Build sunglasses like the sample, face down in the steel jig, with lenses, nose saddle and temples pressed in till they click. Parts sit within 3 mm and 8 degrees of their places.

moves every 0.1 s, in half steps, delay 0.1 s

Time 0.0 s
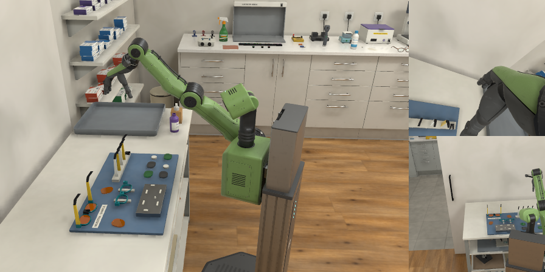C528 R411644609500600500407500538096t515488623i521606624m504606625r487607622e488645606

hold
B500500502
B500500507
B499500514
B499500521
B498500528
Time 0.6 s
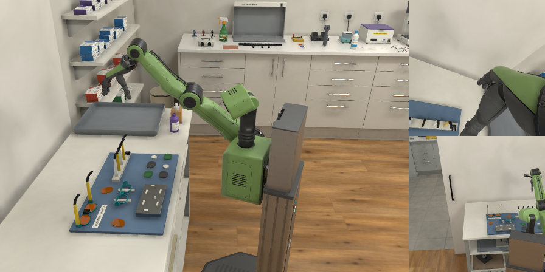C528 R410644605500600500406500535096t515488623i521606624m504606625r487607622e487645605

R499500498 B498500535
B497500542
B497500547
R501500497 B497500552
B497500558
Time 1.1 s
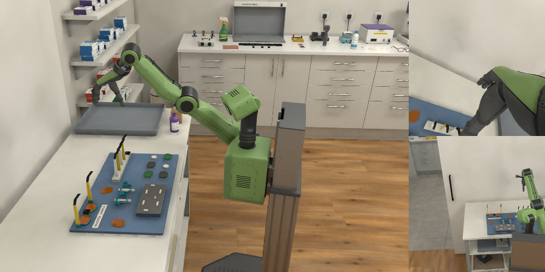C528 R407644583500600500402500521096t515488623i521606624m504606625r487607622e484645595

R499500498 B497500563
B496500567
B496500572
B496500575
B495500578
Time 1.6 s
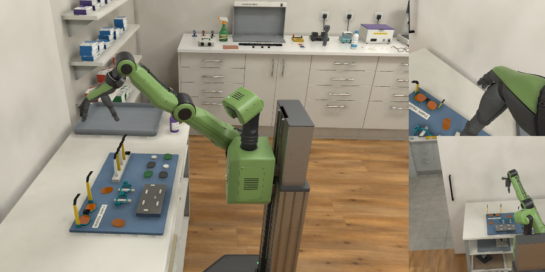C528 R409644545500600500400500496096t515488623i521606624m504606625r487607622e480645576

B495500581
B495500583
R501500497 B495500584
B495500585
B495500586
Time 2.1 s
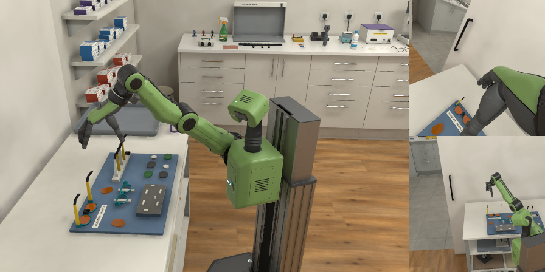C528 R424644501500600500406500466096t515488623i521606624m504606625r487607622e482645553

B495500586
B495500585
B495500583
B495500581
B496500578
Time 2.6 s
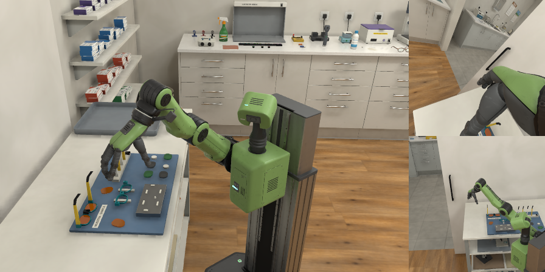C528 R453644463500600500421500438096t515488623i521606624m504606625r487607622e491645530

B496500574
B496500571
B495500567
R501498502 B496500563
B496500557
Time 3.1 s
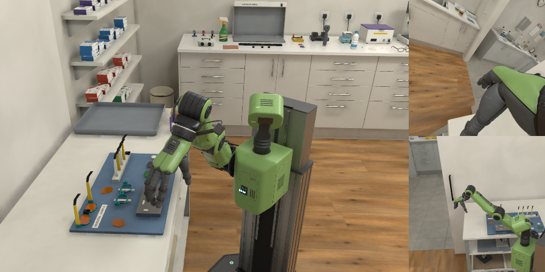C528 R485644439500600500441500420096t515488623i521606624m504606625r487607622e505645514

R498500501 B497500551
B497500545
R498500501 B498500540
B498500533
B498500526
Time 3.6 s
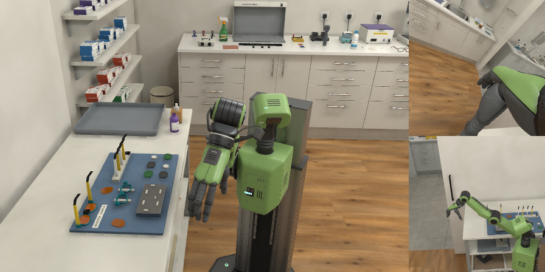C528 R510644428500600500456500410096t515488623i521606624m504606625r487607622e517645505

R498500501 B499500519
R498498501 B499500513
R496500499
R498500501 B494500504
B483500507
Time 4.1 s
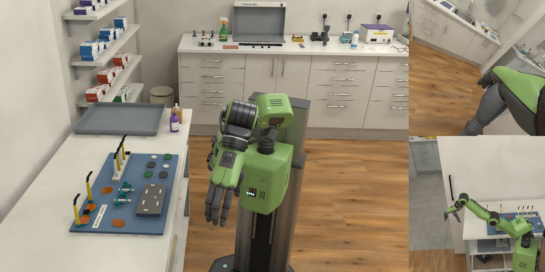C528 R517644426500600500461500408096t515488623i521606624m504606625r487607622e521645503

B469499515
B456499522
B447499526
B441498527
B439498529
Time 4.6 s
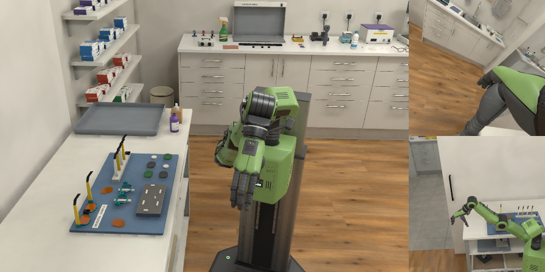C528 R534644443500600500467500406096t515488623i521606624m504606625r487607622e531645517

B440498527
B445498524
B454499520
R499502496 B465499514
R496502495 B478499510
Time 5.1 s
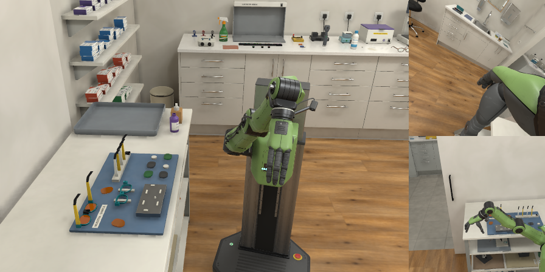C528 R556644469500600500476500403096t515488623i521606624m504606625r487607622e547645543

hold
hold
hold
hold
hold
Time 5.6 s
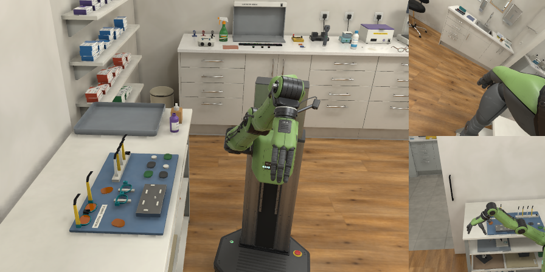C528 R559644471500600500477500403096t515488623i521606624m504606625r487607622e550645547

hold
R499502498
hold
hold
B500500500
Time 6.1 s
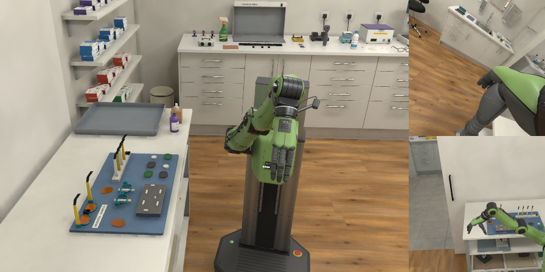C528 R559644471500600500477500403096t515488623i521606624m504606625r487607622e549645547

R500498500
R500494500e500492500
R500486500e500486500
R500478500e500478500
R500472500e500472500
R500464500e500464500
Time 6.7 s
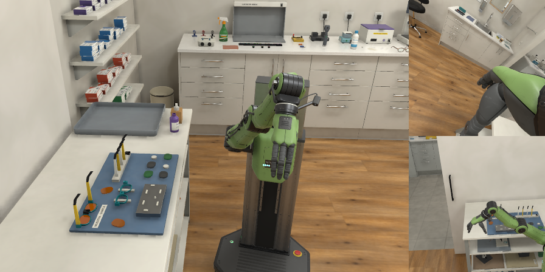C528 R559641471500600500477500403096t515488623i521606624m504606625r487607622e549642547

R500458500e500458500
R502452499e501454502
R501448497e501452504
R499446498e502450506
R500448500e501452504
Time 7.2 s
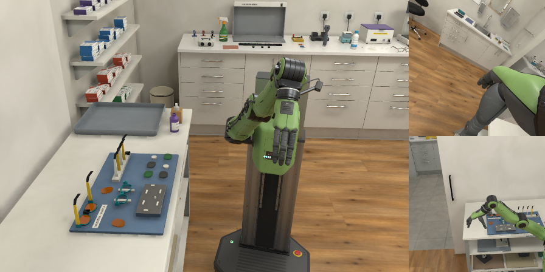C528 R559629471500600499477499403096t515488623i521606624m504606625r487607622e550631548

R501450497e501454502
R501454497e500456500
R501452497e500456500
R501452497e500456500
R501454497e500456500
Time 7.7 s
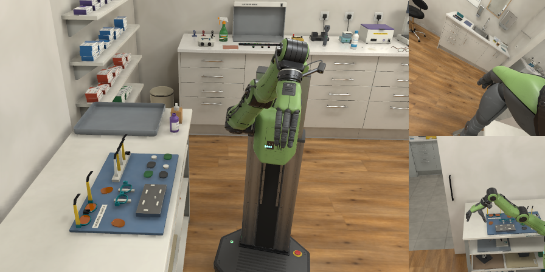C528 R559616471500600499477499403096t515488623i521606624m504606625r487607622e550618548

R501454497e500456500
R499452498e501454502
R499452498e501454502
R499450498e501454502
R501450497e501454502
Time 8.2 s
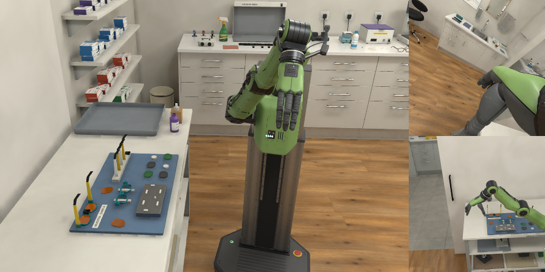C528 R559604471500600499477499403096t515488623i521606624m504606625r487607622e549605548

R501454497e500456500
R501454497e500456500
R501454497e500456500
R501452497e500454500
R501452497e501456502
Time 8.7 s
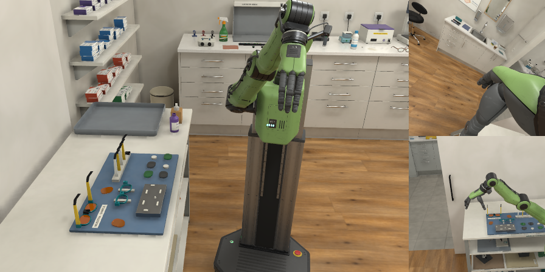C528 R559592471500600499477499403096t515488623i521606624m504606625r487607622e550593548

R500452500e500456500
R500452500e500456500
R499452498e501454502
R501452497e501454502
R501452497e501454502
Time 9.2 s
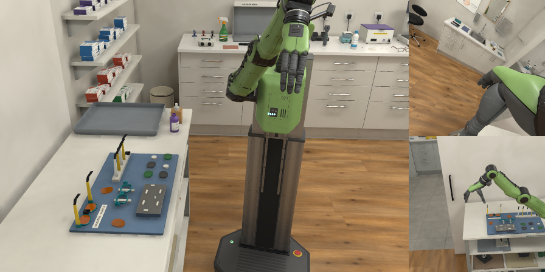C528 R559579471500600499477499403096t515488623i521606624m504606625r487607622e549580548

R501452497e500456500
R499450498e501454502
R499454498e500456500
R501452497e500456500
R501454497e500456500
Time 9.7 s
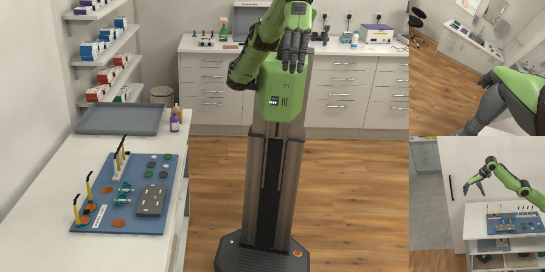C528 R559566471500600499477499403096t515488623i521606624m504606625r487607622e549568548

R501454497e500456500
R502458499e499458498
R500462500e499460496
R499470498e499468498
R499478498e500478500
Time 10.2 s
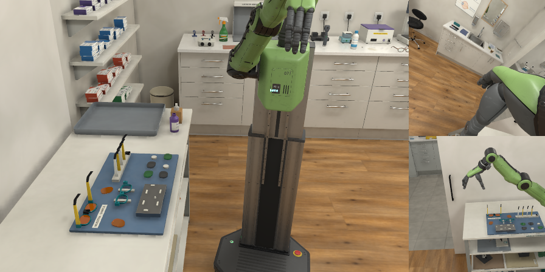C528 R559555471500600500477500403096t515488623i521606624m504606625r487607622e549556547

R500486500e500488500
hold
hold
hold
Rm500497500
Ri498500500m500480498r500487501
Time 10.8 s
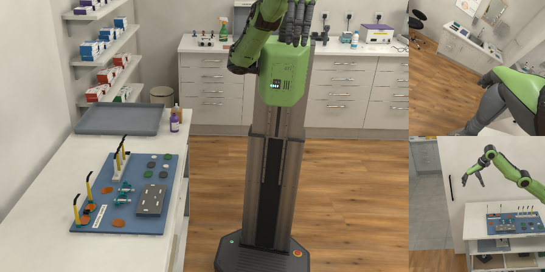C528 R559552471500600500477500403096t515488623i521606624m504606625r487607622e549553547

Ri496500500m501453483r500460494
Ri495500500m502444459r502439468
Rm502460454r503448451
Ri498500500m501484466r503475452
hold
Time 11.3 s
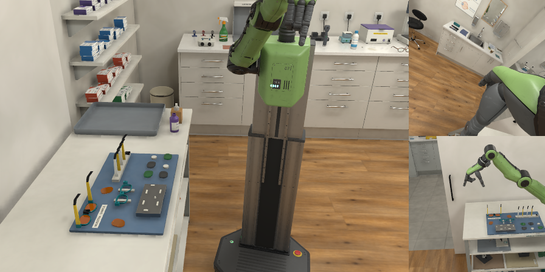C528 R559552471500600500477500403072t515488623i516604624m506545583r490541584e549553547

Rr500501491
Rt500501500i499498500r500500497
R487504494499502498500t500510501i499490501
R469512483501504496500t500513501i500489501
R444522472502506493500t500515501i500485501
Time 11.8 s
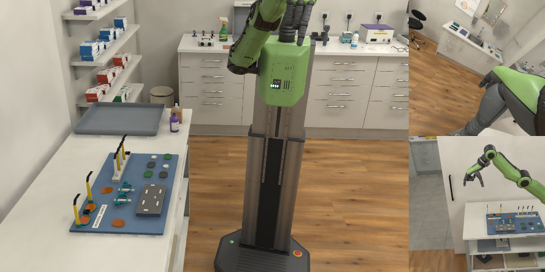C528 R557552470501600500476500403063t515493624i515598625m506544574r490540566e549553547

R426532464501506491500t500513500i500486500
R414538459499508490500t500513500i500487500
R410542459499510490500t500513500i500488500
R409544461497510491500t500512500i500488500
R410544465495512491500t500510500i500488500
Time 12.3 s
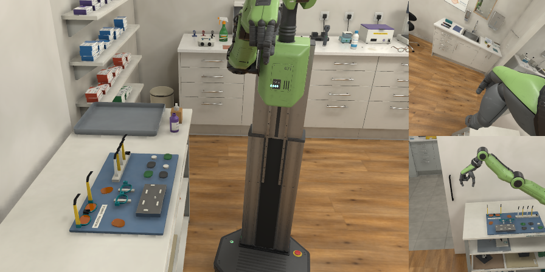C528 R536562461510600499469502405032t515514624i515578625m506544574r490540566e537560541

R409546468495512491500t500509500i500495500
R407546470494512494500t500507500i500495500
R407550470492512496500t500505499i500492499
R409550474492514496500t500499500i500499500
R410552478490514497500t500506499i500493499
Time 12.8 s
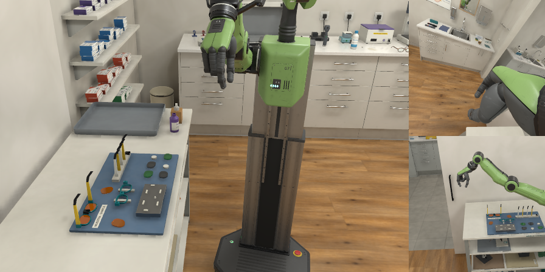C528 R512575452515599492458499409014t515526624i515567625m506544574r490540566e523573535

R409554480489514499500t502523493i503479493m501500497r500500498
R409556482489514499500t499500500i499500500m501500500r500500501
R411558486488516502500t499495502m500500501r500500501
R410560490486516503500
R411562494487516505500t500495501
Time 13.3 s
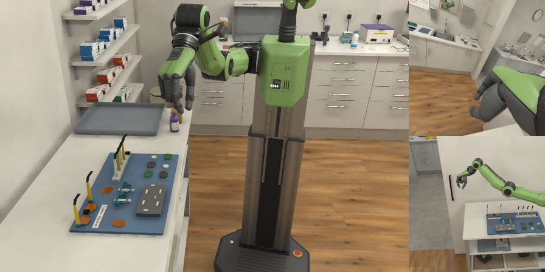C528 R487590447514597480446490416010t515529624i515564625m506544574r490540566e511589532

R413562498485518505500
R414564502484518508500
R416566507482518510500i500501500
R418568513482518510500
R422570518481518513500
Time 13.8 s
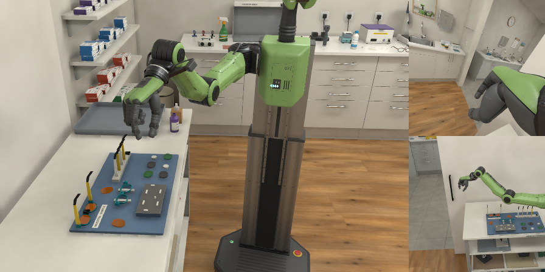C528 R464608446503593464434475429014t515526624i515566625m506544575r490540566e500612535

R424568524481516513500
R426570531482516515500
R429570539480514517500
R431572547480512517500
R435570552480510517500
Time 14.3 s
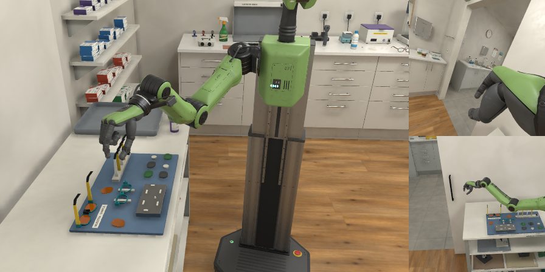C528 R443626454484585449430454445014t515526624i515567625m506544575r490540566e491637547

R439570557481508519500
R443568564483506518500
R447566569485502518500
R450564572487498519500
R454564577489494518500
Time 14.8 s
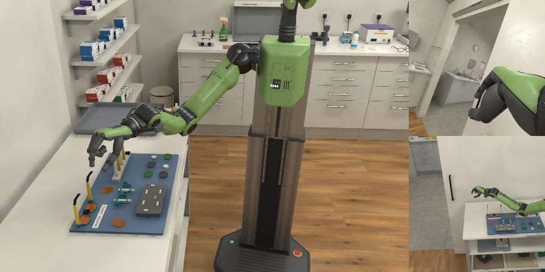C528 R426644470468571438437435457014t515526624i515567625m506544575r490540566e481657571

R458562582491490518500
R461560585495486516500
R464556586500482513500
R469554589504480511500
R473552589510476509500
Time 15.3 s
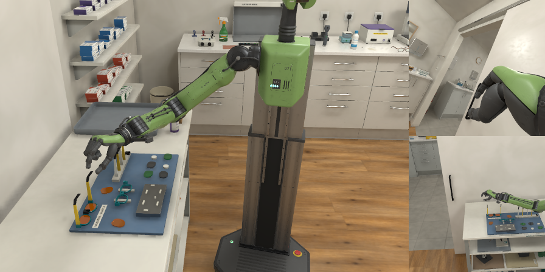C528 R415660493466563430453424454014t515526624i515567625m506544575r490540566e470659603

R480550591515472506500
R486546589520470502500
R490540584523472499500
R496534575527474497500
R502532567528476495500
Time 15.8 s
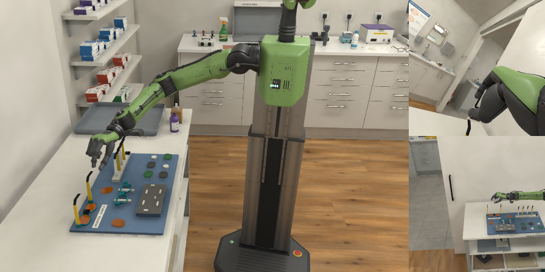C528 R411673516482574435470433432014t515526624i515567625m506544575r490540566e459640626

R505530559530478494500
R508528554532480493500
R512528549533480493500
R515530544533484493500
R517530538533484493500
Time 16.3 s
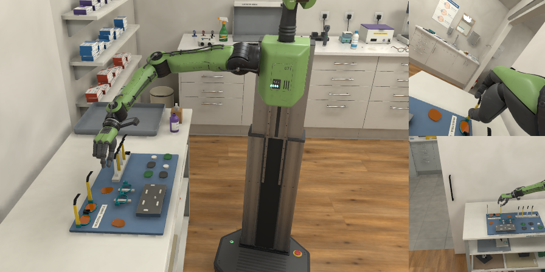C528 R414682532498590456483457412014t515526624i515567625m506544575r490540566e454619629

R520532535534486495500
R522534533536486494500
R522534528534488495500
R521534525530490496500
R519528519526492495500
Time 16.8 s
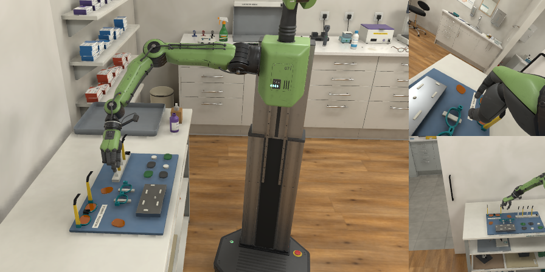C528 R420692542507599486493487401014t515526624i515567625m506544575r490540566e452604619

R515520514520494497500
R509510508510496499500
R503504503
hold
hold
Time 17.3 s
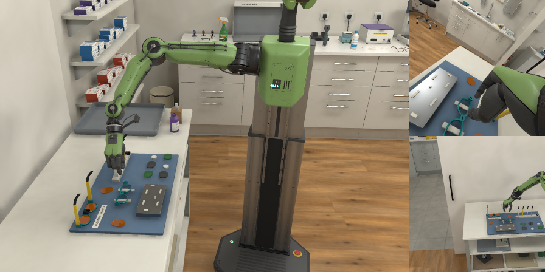C528 R423696545509600498496498400014t515526624i515567625m506544575r490540566e451600612

R499498498500498500500
R501496497501496502500
hold
R500498500
hold
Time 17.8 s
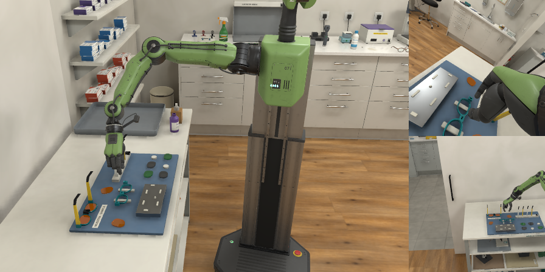C528 R423695545508600498498499400014t515526624i515567625m506544575r490540566e451600612

R500498500
R500500500
R500508500e499510498
R502522499e499524498
R502538499e500536500
R499550498e500544500
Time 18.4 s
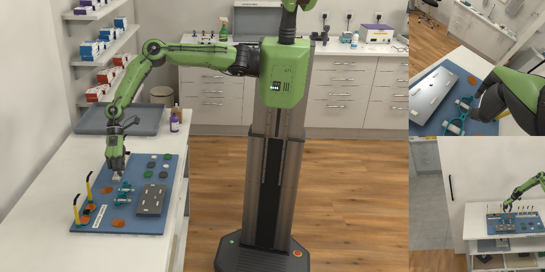C528 R423698545508600498498499400014t515526624i515567625m506544575r490540566e451602612

R497554499e500546500
R499550498e500544500
R499548498499498498500e500544500
R499546498e500544500
R497544497e499542498
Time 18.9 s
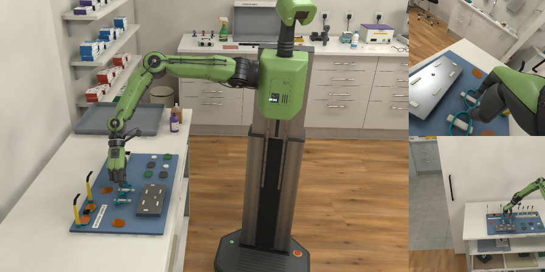C528 R423712546507600499498499400014t515526624i515567625m506544575r490540566e451615612

R497536497e499542498
R499520496e499526498
hold
R503498501
hold
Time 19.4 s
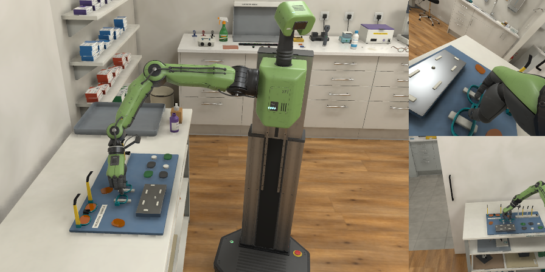C528 R422718545508600498498499400014t515526624i515567625m506544575r490540566e451623611

hold
hold
R500510500501502504500
R502516499501502510500
R504518499502500512500
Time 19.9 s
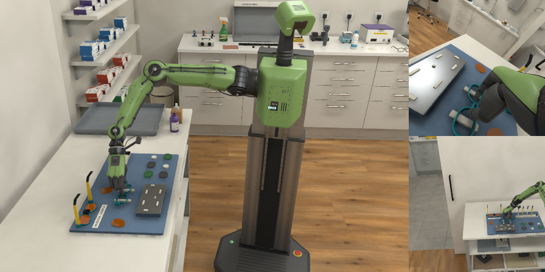C528 R423719545506600499498499400014t515526624i515567625m506544575r490540566e451623611

R502516499502502512500
hold
R500502500501500502500
hold
Rt500505500i500496500
hold
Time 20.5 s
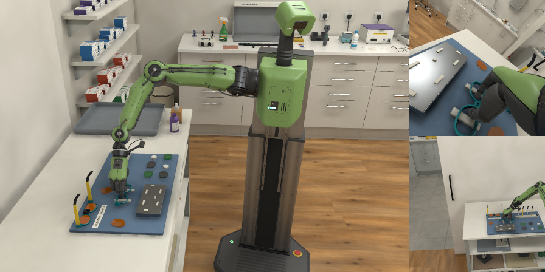C528 R422722545500600500497500400014t515526624i515567625m506544575r490540566e451623611

hold
Rt500504500i500496500
Ri500496500
Rt500501500i500499500
Rt501505498i501495498m500500498r500500498
Rt501506498i501494498m500500497r500500497
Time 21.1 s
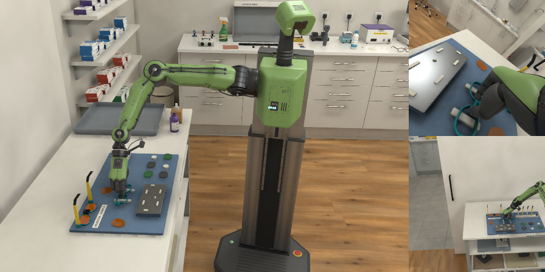C528 R422722545500600500497500400007t515531625i515563626m506544575r490540566e451623611

Rt501508498i501493498
Rm500500497r500500497
Rm500500497r500500497
Rm500500497
Rm500500497r500500497
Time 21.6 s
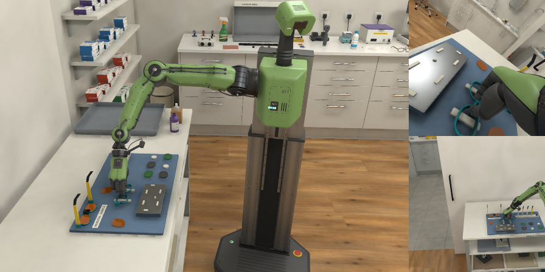C528 R422722545500600500497500400006t515532624i516562625m506544571r490540562e451623611

R502496499
R502484499m500500497r500501498e500484500
R500468500e500468500
R501460502m500500497r500501499e500462500
R503466501e501468502
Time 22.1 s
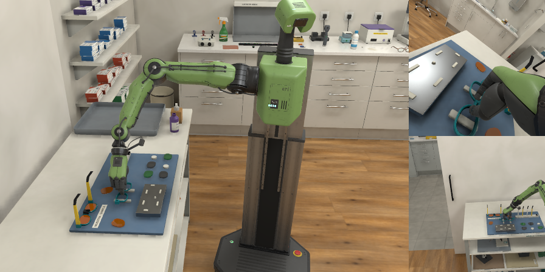C528 R422718545500600500497500400006t515532624i515562625m506544566r490541559e451620611

R503484501r500501499e500482500
hold
hold
hold
hold
